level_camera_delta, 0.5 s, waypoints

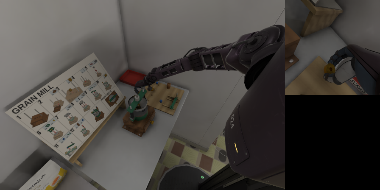R -44 693 646, -2 100 -1, -93 -1 36, 23, tips 13 20 104, 20 55 105, 6 56 106, -8 34 52, -17 33 47. Base. Camera 742, -3 74 67, 100 4 0

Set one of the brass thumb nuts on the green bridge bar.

R523370485494500509484t500513497i500495499m499492497r500501496l500501497 B500500500
